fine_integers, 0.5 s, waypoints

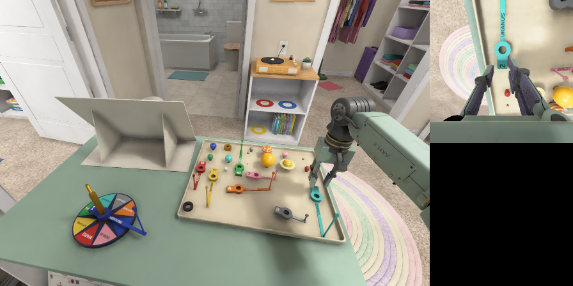R 645 -370 56, 0 0 -100, 31 95 0, 30. Base. Camera 242 -6 532, 79 -6 -61, -7 -100 0
64528,-36962,5620,-4963,-31005,22,3036,0,0,0

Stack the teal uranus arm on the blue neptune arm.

64817,-36777,2574,-4983,-31020,1,3036,-10,-21,0
